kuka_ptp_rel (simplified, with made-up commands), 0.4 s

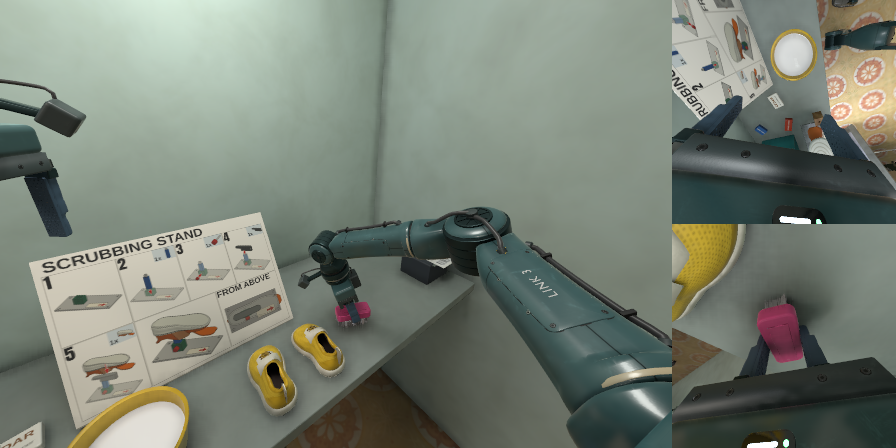R joints 97 28 -117 69 92 -85 -40, 556 -270 35, -6 -33 -94, 98 -18 0, 41. L joints 141 32 -115 84 -53 102 118, 450 195 371, 4 7 -100, -96 29 -1, 110. Torso joints 330. Base. Head -23 23. Camera 115 -36 494, 85 -36 -39, -39 -92 0

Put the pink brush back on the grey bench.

R: PTP_REL {A1 -0.17, A2 -0.18, A3 0.08, A4 -0.56, A5 0.22, A6 -0.15, A7 -0.46}
R: GRIP(64.8)
L: PTP_REL {A1 -0.05, A2 -0.06, A3 -0.01, A4 -0.10, A5 -0.01, A6 0.01, A7 -0.04}
